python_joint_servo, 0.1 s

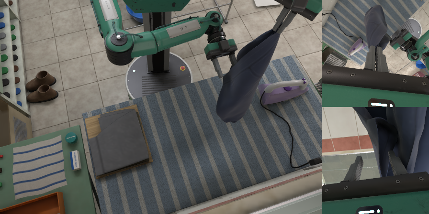R joints 90 -12 -95 100 12 -97 92, 541 247 1255, 95 22 -23, -24 97 -8, 56. L joints -27 147 47 74 137 -102 162, 574 304 1538, 4 -3 -100, -70 -71 -1, 3. Torso joints 781. Base. Camera 987 -28 2037, -38 2 -93, 6 100 -1
right.servo_j([1.564, -0.202, -1.662, 1.750, 0.217, -1.700, 1.611])
right.gripper.move(0.056)
left.servo_j([-0.469, 2.564, 0.823, 1.291, 2.394, -1.775, 2.834])
left.gripper.move(0.003)
torso.move(0.781)
base.move(0.000, 0.000, 0.000)

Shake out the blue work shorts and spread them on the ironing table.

left.servo_j([-0.469, 2.565, 0.823, 1.289, 2.394, -1.777, 2.834])
